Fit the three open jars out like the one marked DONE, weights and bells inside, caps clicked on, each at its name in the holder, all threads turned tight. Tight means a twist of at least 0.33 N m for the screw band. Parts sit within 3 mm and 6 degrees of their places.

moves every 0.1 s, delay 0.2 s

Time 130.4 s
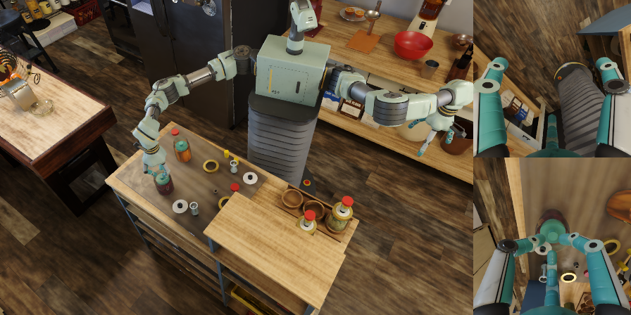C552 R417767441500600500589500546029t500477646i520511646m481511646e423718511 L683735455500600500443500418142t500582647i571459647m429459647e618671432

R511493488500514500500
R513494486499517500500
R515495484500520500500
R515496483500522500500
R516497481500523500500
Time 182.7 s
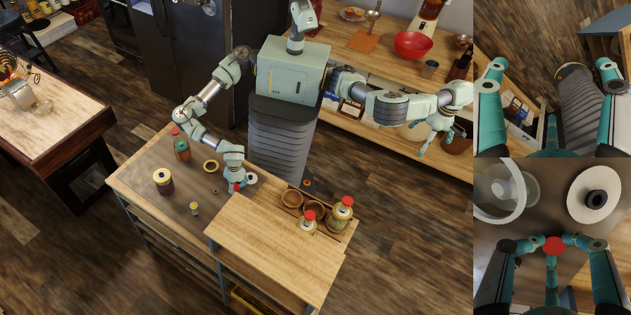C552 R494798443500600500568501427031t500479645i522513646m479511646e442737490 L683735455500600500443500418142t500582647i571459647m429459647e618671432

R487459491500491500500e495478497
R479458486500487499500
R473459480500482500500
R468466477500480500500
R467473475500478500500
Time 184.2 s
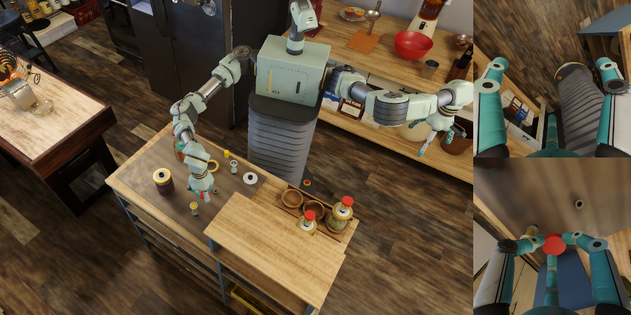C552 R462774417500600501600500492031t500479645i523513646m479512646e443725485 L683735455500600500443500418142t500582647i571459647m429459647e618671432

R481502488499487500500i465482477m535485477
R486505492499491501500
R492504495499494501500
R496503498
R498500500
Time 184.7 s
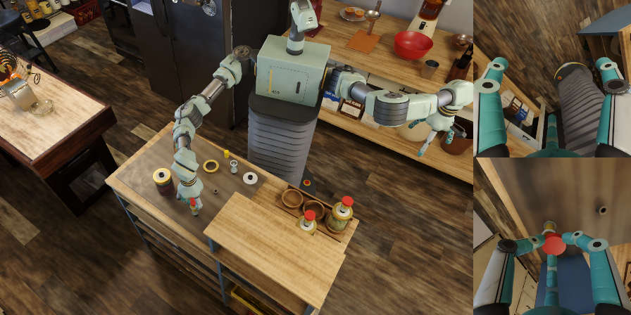C552 R453776410500600500599500512031t500479645i523513646m479512646e449725481 L683735455500600500443500418142t500582647i571459647m429459647e618671432

hold
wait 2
R499501502
R499503502
R498504502
R498505501
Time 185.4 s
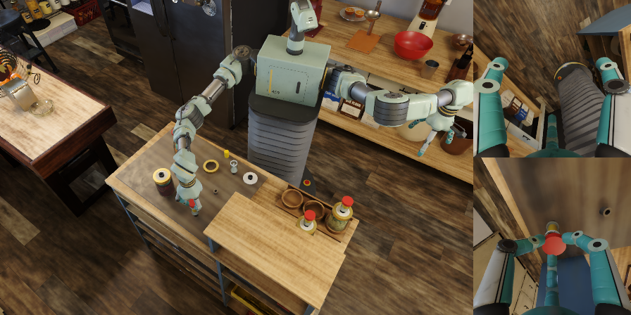C552 R452777410500600500599500514031t500479645i523513646m479512646e450726480 L683735455500600500443500418142t500582647i571459647m429459647e618671432

R498505501t500523488i465483477m535486477
R499505502
R500505502
R500504502
R499505502
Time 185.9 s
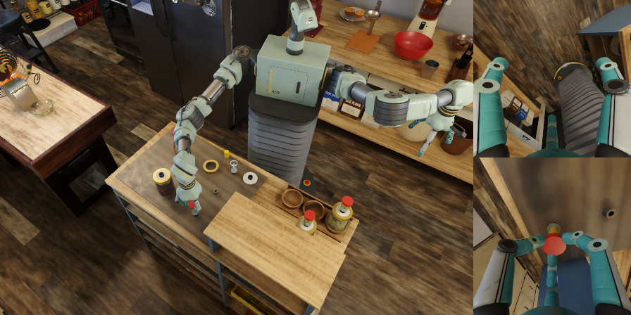C552 R452779409500600500599500514031t500479645i523513646m479512646e450727480 L683735455500600500443500418142t500582647i571459647m429459647e618671432

R499504502
R499505502
R500505502
hold
R500499502
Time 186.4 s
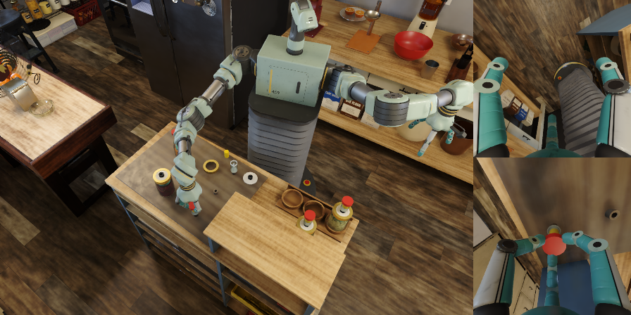C552 R452782409500600500599500514031t500480645i523513646m479512646e450728480 L683735455500600500443500418142t500582647i571459647m429459647e618671432

hold
hold
Rt500522489
hold
hold
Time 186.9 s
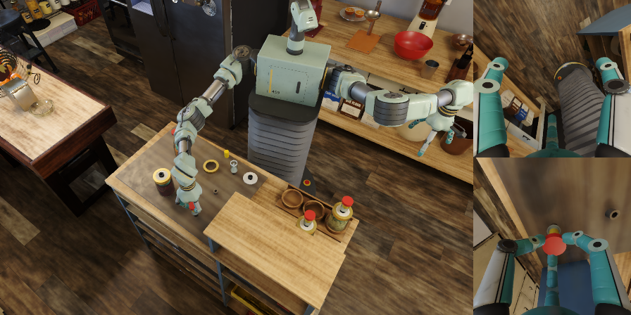C552 R452782409500600500599500514031t500480645i523513646m480513645e451728480 L683735455500600500443500418142t500582647i571459647m429459647e618671432

hold
R500503502
R500507502
R500510502
R500512502
R500512503
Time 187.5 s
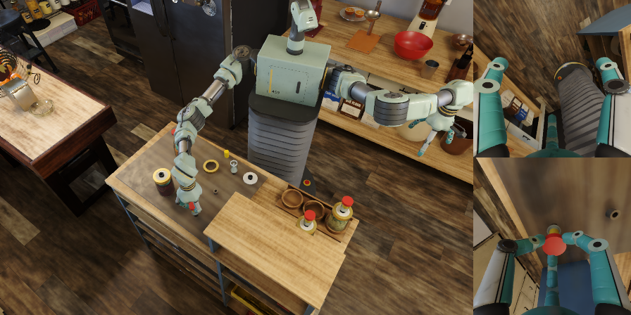C552 R452782409500600500599500514031t500480645i523513646m480512645e450728480 L683735456500600500443500418142t500582647i571459647m429459647e618671432

R500512503
Rt500524486i467481479m531481479
R499512503
hold
hold
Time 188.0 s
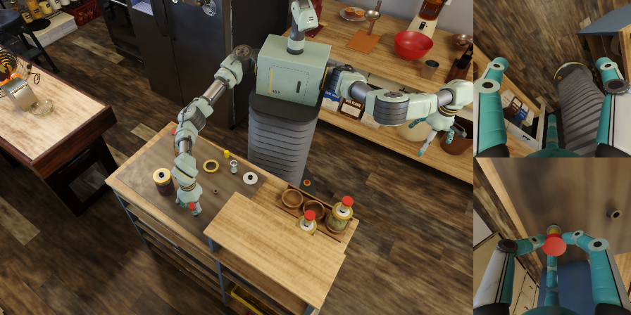C552 R452782409500600499599500514030t500480645i523513645m480512645e451729480 L683735456500600500443500418142t500582647i571459647m429459647e618671432

hold
R500506503
R500499503
R500488502
R500476502
R499460503
R498448505
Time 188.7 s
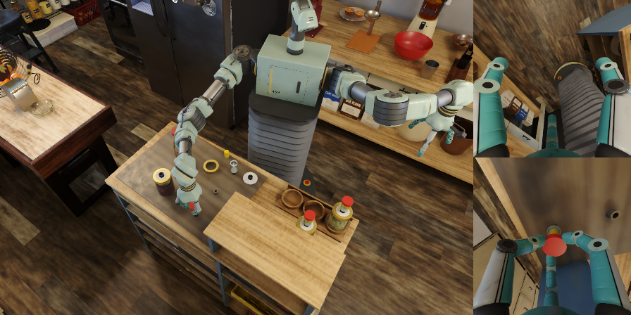C552 R452782410500600500599500514030t500480644i523513645m479510645e451729480 L683735455500600500443500418142t500582647i571459647m429459647e618671432

R495441508
R490439511
R483439516500499499500
R477443521i467480478m533484478
R470449527500498500500
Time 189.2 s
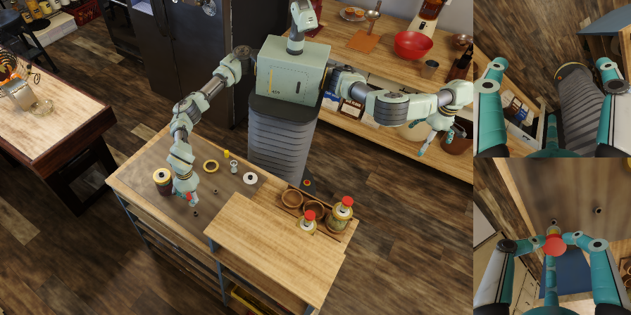C552 R450763411500600500599501514030t500480644i523513645m478510645e447718481 L683735456500600500443500418142t500582647i571459647m429459647e618671432

R465457532
R460470537501498500500
R457482539501498500500
R456492540501498500500
R457497538500498500500
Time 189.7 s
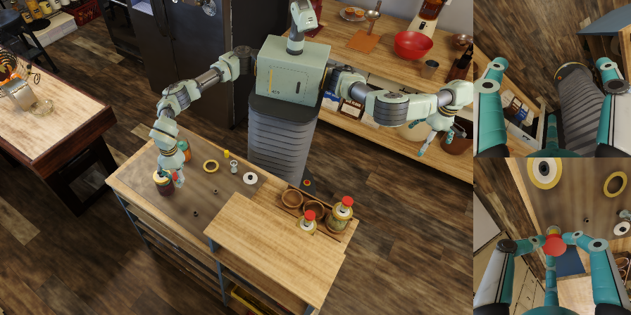C552 R438743421500600499599501516030t500480644i523513645m478510645e437705489 L683735455500600500443500418142t500582647i571459647m429459647e618671432

R463499534500498500500e480499529
R469499529
R477499522i468479478m534485478
R483498516500499500500
R490499510
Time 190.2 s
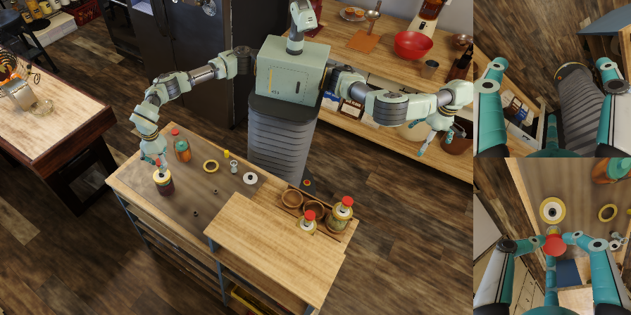C552 R421741436500600500598500519030t500480644i523513645m478510645e427704503 L683735456500600500443500418142t500582647i571459647m429459647e618671432

hold
hold
hold
hold
Ri466481477m532483478
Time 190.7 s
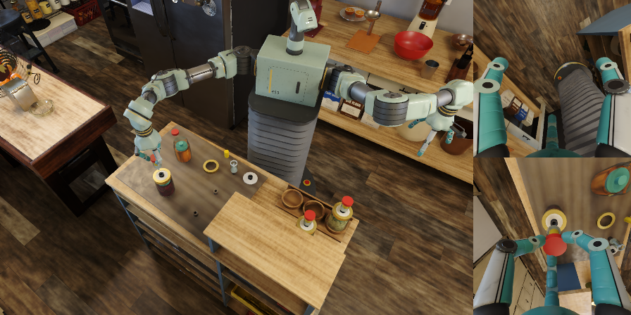C552 R416741440500600500598500520030t500480644i524512646m480511645e425704506 L683735455500600500443500418142t500582647i571459647m429459647e618671433

R502498501
hold
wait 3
R501500502
R501502502
R500504502
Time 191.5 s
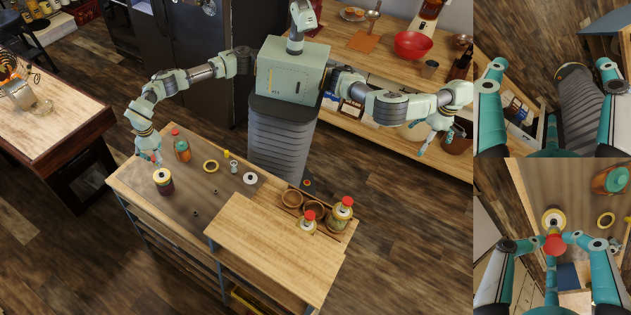C552 R417741439500600500598500520030t500480644i523513646m479511645e425704506 L683735455500600500443500418142t500582647i571459647m429459647e618671433

R500505502
R500505502
R500506502
R500505501
R501505501
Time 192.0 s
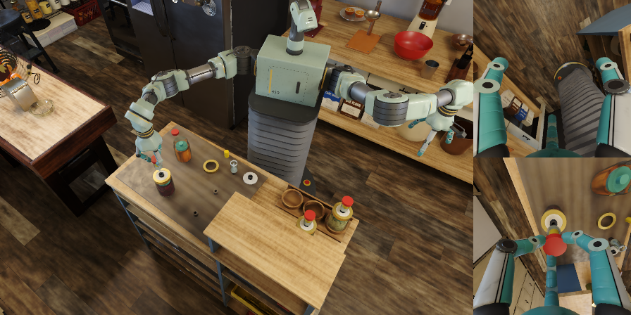C552 R417743440500600500598500520030t500480644i523513646m479511645e424706507 L683735455500600500443500418142t500582647i571459647m429459647e618671433

R501505501
R501506501
R500506502
R500506502
R500505502
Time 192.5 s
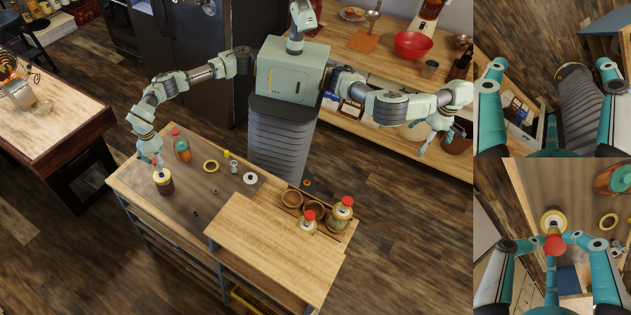C552 R417746440500600500598500520030t500480644i523513646m479511645e424708507 L683735455500600500443500418142t500582647i571459647m429459647e618671433

R501505501
R501505501t500523488i466481478m532482478
R501506501
R500505501
R500505502
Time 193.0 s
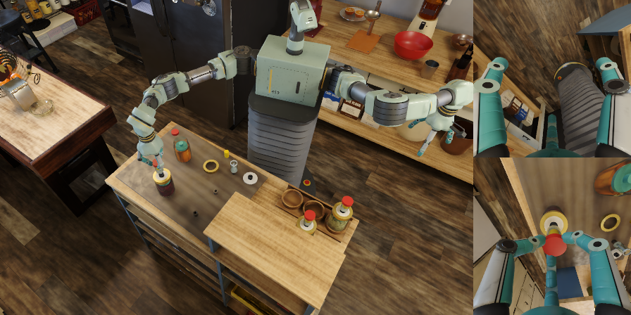C552 R417749440500600500598500520030t500480645i523513646m479510645e424710507 L683735455500600500443500418142t500582647i571459647m429459647e618671433

R500505502
R501505502
R501506501
R501505501t500524487m533485478
R500506501
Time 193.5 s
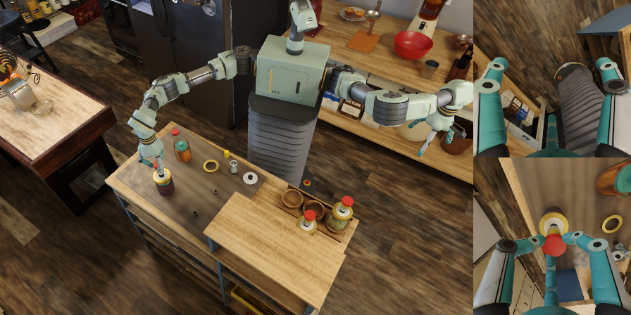C552 R417752440500600500598500520030t500480645i523513646m478509645e424712508 L683735455500600500443500418142t500582647i571459647m429459647e618671433

R500505501
R500504502
R500498502
hold
R500499501
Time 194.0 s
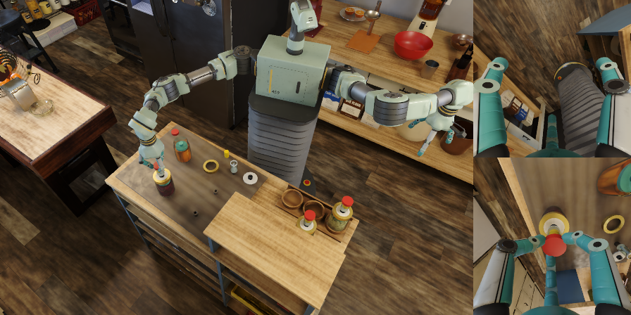C552 R417754440500600500598500520030t500480645i523513645m478510645e424713508 L683735456500600500443500418142t500582647i571459647m429459647e618671433

R500499501
hold
hold
Rt500517492i476485487m525489487
Rt500505498i492495497m508496497
Rt500499500i501500500m499500500
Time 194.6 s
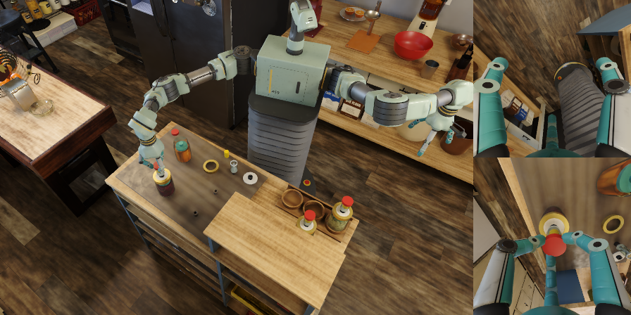C552 R417753440500600500598500520030t500480645i523513646m479510645e424713508 L683735455500600500443500418142t500582647i571459647m429459647e618671432

Rt500498500i501501500m498501500
Rt500497500i502502500m498501500
Rt500495500i503502500m497502500
Rt500484501i512507500m488508500
Rt500477501i518510500m482512500
Rt500478501i517510501m482512501
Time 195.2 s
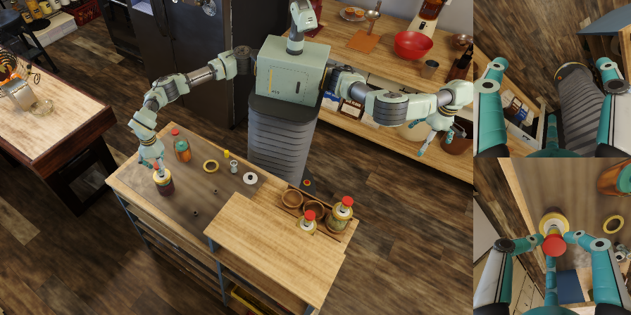C552 R417754440500600500598500520038t500475645i526515646m475512646e424713508 L683735455500600500443500418142t500582647i571459647m429459647e618671432

Rt500486500
Ri505503500
hold
R501500501t500499500
R501507502500501500500
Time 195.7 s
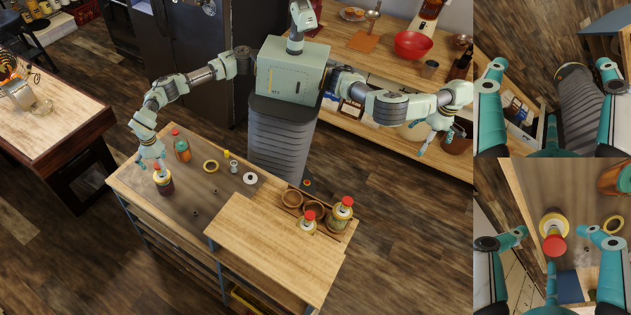C552 R417754440500600500598500520087t500449646i545526647m455525647e424713508 L683735455500600500443500418142t500582647i571459647m429459647e618671433

R502515502500502500500
R503526503500504500500
R503534503500505499500
R502537502
R502536502500503500500
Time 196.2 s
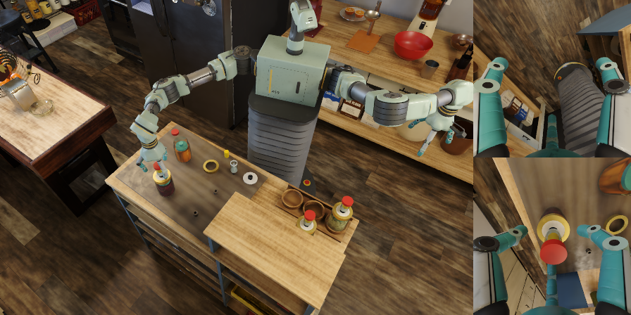C552 R417759440500600500599500517087t500448646i545526647m455525647e424715508 L683735455500600500443500418142t500582647i571459647m429459647e618671433

R501529501
R501521501
R501511501
hold
hold
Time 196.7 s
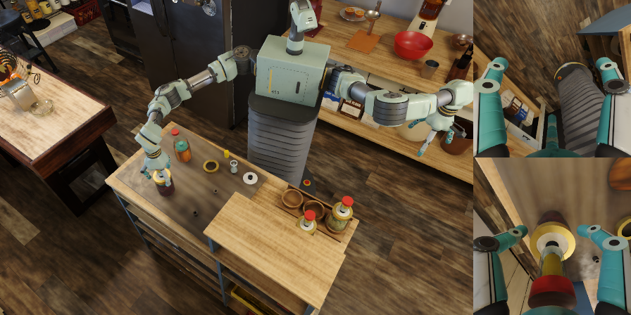C552 R417773440500600501599500514087t500448646i545526647m455525647e424724510 L683735455500600500443500418142t500582647i571459647m429459647e618671433

hold
Rt500505500i496497500m504498500
hold
Rt500505500i496497500m504498500
Rt500505500i496498500m505498500
Rt500505500i495498500
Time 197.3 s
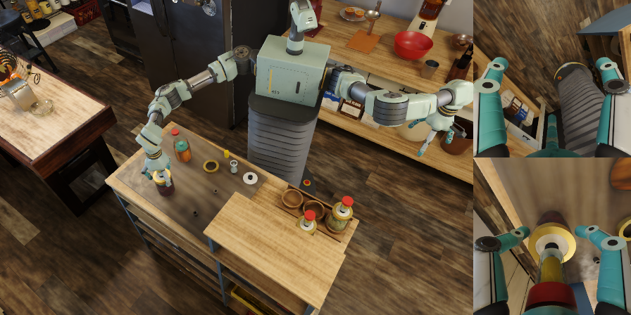C552 R418773440500600500599500514080t500453646i542524647m458524647e424724510 L683735455500600500443500418142t500582647i571459647m429459647e618671433

Rt500505500i495498500m505498500
Rt500499500i496498500m505497500
Rt500499500i500499500m505497500
Rt500507499i492495498m508495498
Rt500520496i477487493m523487493
Rt500530491i464480485m535480484
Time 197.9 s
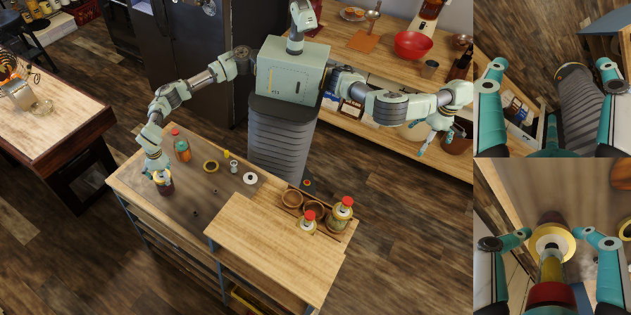C552 R418773440500600500599500514071t500455647i539522647m463521647e424724510 L683735455500600500443500418142t500582647i571459647m429459647e618671433

Rt500531489i462479483m537479482
Ri463478483
hold
R500496501
R500491501
R500483501
R501472501
R501464502
R501460502
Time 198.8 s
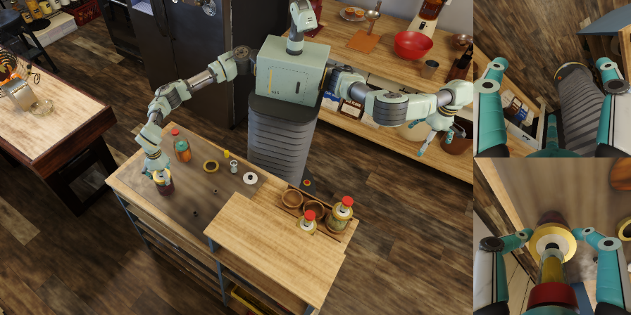C552 R417772440500600501599500514067t500459646i536522646m465521647e424724510 L683735455500600500443500418142t500582647i571459647m429459647e618671433

R501464501
R501474501
hold
hold
hold
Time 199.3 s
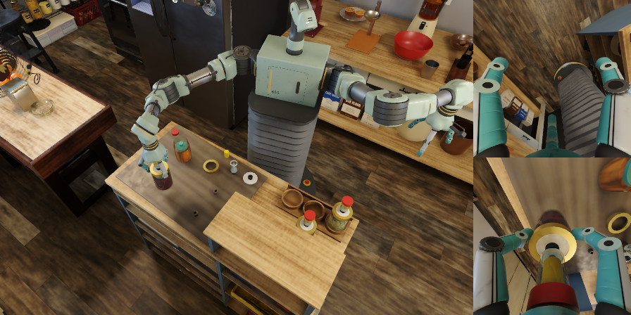C552 R417759440500600500599500514067t500459646i536522646m465521647e423716509 L683735456500600500443500418142t500582647i571459647m429459647e618671433

hold
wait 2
B500502500
B501503500
R502496501 B502505500
B502506500
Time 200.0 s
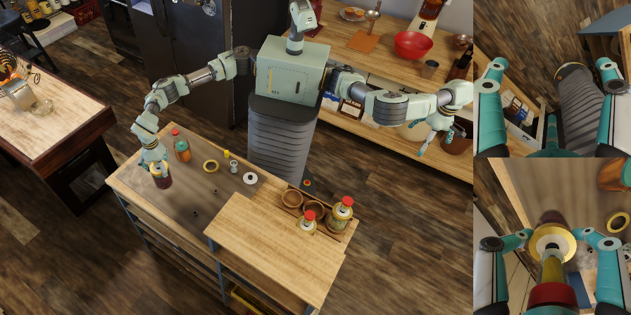C552 R417759440500600500599500514067t500459646i536522646m465521647e424715509 L683734455500600500443500418142t500582647i571459647m429459647e618671432

B502508500
B502509500
B502510501
B502510501
B503510500
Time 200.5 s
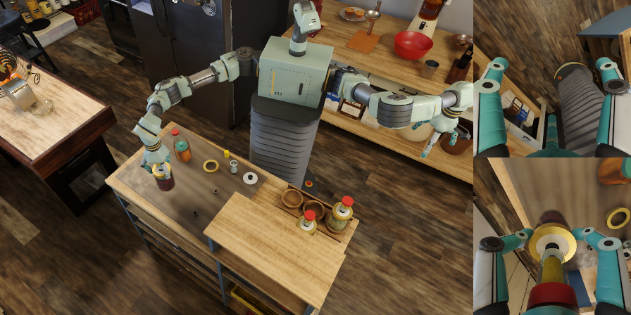C552 R421759438500600500599500514067t500459646i536522646m465521647e426715507 L686735453500600500443500418142t500582647i571459647m429459647e621671430

B503510500
B503510500
B503510501
B503509500
B502508500
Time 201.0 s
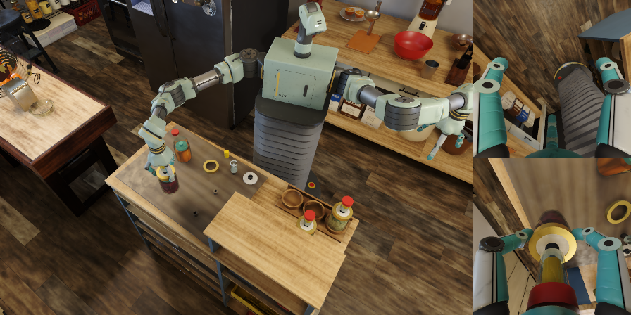C552 R425759434500600500599500514067t500459646i536522646m465521647e431715504 L691735450500600500443500418142t500582647i571459647m429459647e626671428

Rm537480482 B502507500
B501506500
B501504500
B500503500
hold
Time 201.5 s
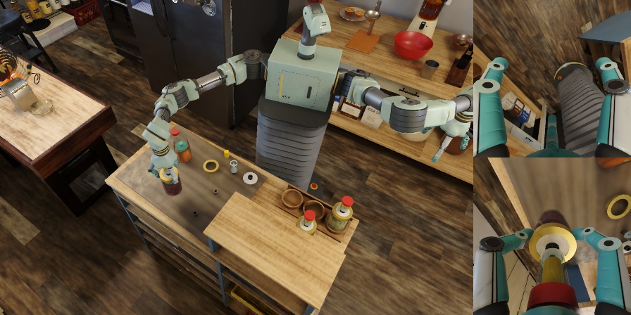C552 R429759432500600500599500514067t500459646i537522646m465521647e434715501 L694735448500600500443500418142t500582647i571459647m429459647e629671425

B501502500
B501503500
B502505500
B502507500
B502509501
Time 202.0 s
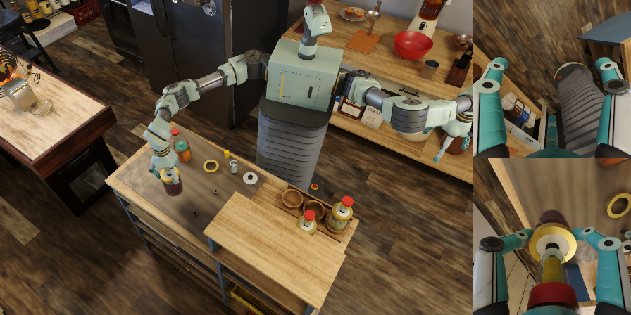C552 R429759432500600500599500514067t500459646i537522646m465521647e435715500 L695734448500600500443500418142t500582647i571459647m429459647e630671424

B502510501
B503510500
B503510500
R500497501 B502509500
B502508500
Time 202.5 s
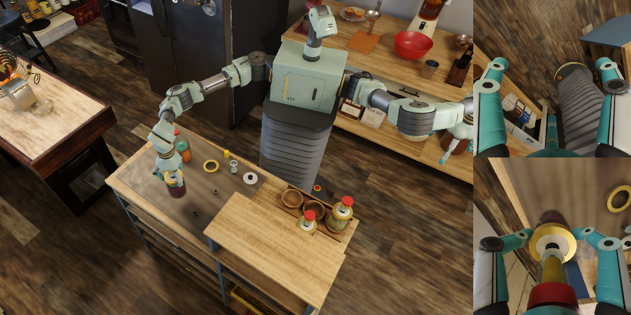C552 R434759429500600500599500514067t500459646i537522646m465521647e439715498 L699735445500600500443500418142t500582647i571459647m429459647e634671422

B502506500
B501504501
B501502501
hold
hold
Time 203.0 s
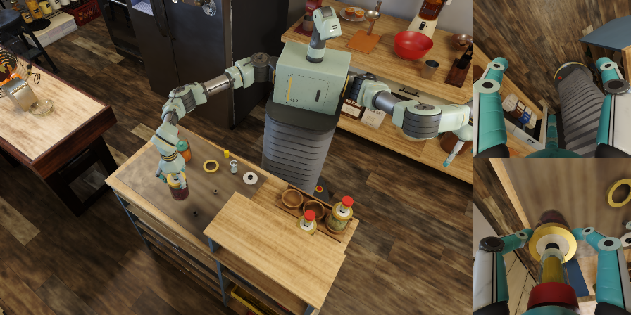C552 R437759426500600500599500514067t500459646i537522646m465521647e442715495 L702735443500600500443500418142t500582647i571459647m429459647e637671420

hold
hold
hold
R506495502500499500500
R512493504500498500500
R522492506499496500500
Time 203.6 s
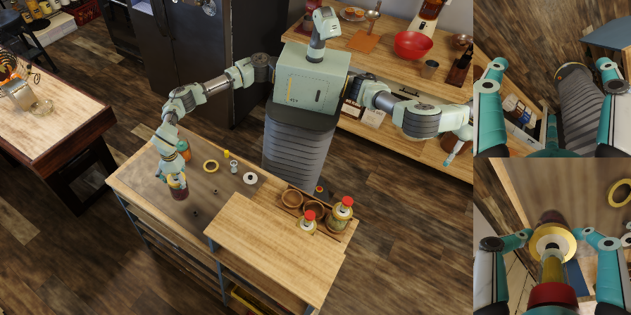C552 R437759426500600500599500514067t500459646i537522646m465521647e443715495 L702735443500600500443500418142t500582647i571459647m429459647e637671420

R530492508499494500500
R541492510500492500500
R549493511500490500500
R558493512500489499500
R563494512500488499500
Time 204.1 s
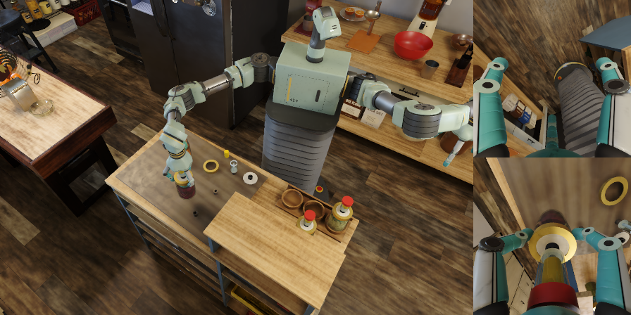C552 R445757428500600500598500520067t500459646i537522646m465521647e441715497 L702735443500600500443500418142t500582647i571459647m429459647e637671420

R565494511501487499500
R566495510501487500500
R566495509500487500500
R566495507500487500500e514500475
R566495505500486499500e519501469
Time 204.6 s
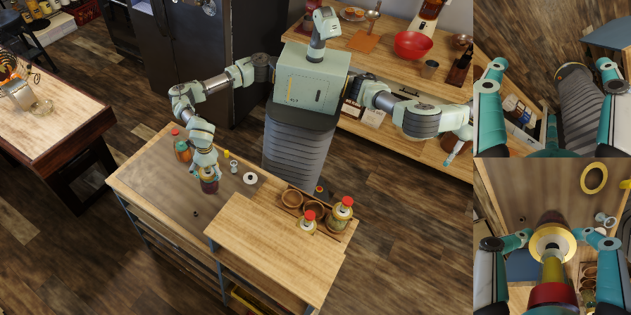C552 R471756433500600500593500537067t500459646i537522646m465521647e442713495 L702735443500600500443500418142t500582647i571459647m429459647e637671420

R566496503500486499500e524500464
R566496500500486499500
R566496498500487500500
R566497495500487500500
R566497493500486500500
